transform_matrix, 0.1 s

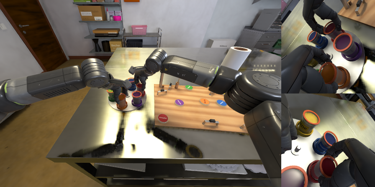R 648 2 68, 2 0 -100, 87 49 2, 42, tips 15 19 124, 24 75 125, 7 77 125, -10 42 56, -22 41 51. L 546 102 69, 2 4 -100, -94 34 0, 42, tips 15 -19 124, 24 -75 125, 6 -77 125, -10 -43 56, -22 -42 51. Base. Head 0 30. Camera 173 1 417, 76 0 -65, 0 -100 0
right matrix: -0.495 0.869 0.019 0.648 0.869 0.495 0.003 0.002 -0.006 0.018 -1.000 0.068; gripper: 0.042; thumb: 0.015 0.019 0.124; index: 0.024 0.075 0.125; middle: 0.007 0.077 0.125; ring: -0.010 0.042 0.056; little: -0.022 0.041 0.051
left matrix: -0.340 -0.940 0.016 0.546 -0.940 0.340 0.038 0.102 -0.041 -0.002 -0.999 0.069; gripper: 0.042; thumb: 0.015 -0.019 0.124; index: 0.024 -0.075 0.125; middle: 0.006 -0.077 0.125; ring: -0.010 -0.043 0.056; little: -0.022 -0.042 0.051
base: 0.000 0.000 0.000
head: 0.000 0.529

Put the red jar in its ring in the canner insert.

right matrix: -0.495 0.869 0.019 0.648 0.869 0.495 0.003 0.002 -0.007 0.018 -1.000 0.067; gripper: 0.044; index: 0.024 0.077 0.125; middle: 0.007 0.078 0.125; little: -0.021 0.041 0.052
left matrix: -0.340 -0.940 0.016 0.546 -0.940 0.340 0.039 0.102 -0.042 -0.001 -0.999 0.068; gripper: 0.044; thumb: 0.015 -0.018 0.124; index: 0.024 -0.077 0.125; middle: 0.006 -0.078 0.125; ring: -0.011 -0.043 0.055; little: -0.021 -0.042 0.051
head: 0.001 0.528
